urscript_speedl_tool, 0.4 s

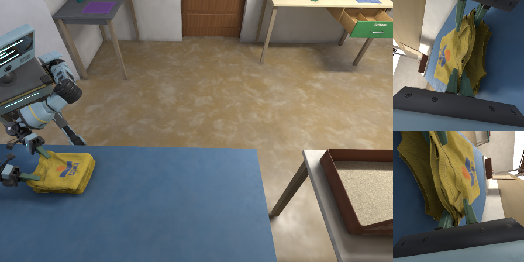R -717 936 511, 90 43 2, 43 -90 0, 24. L -724 937 636, 75 38 -54, -44 90 2, 7. Base. Camera 1000, 0 76 65, 100 0 0

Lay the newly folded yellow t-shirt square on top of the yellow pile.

speedl(in_tool([0.001, 0.001, -0.014, 0.00, 0.00, 0.00]), a=5) # right
rq_move(200) # right
speedl(in_tool([0.005, -0.001, -0.018, 0.00, 0.00, 0.00]), a=5) # left
rq_move(199) # left
set_base([0.000, 0.000, 0.000])
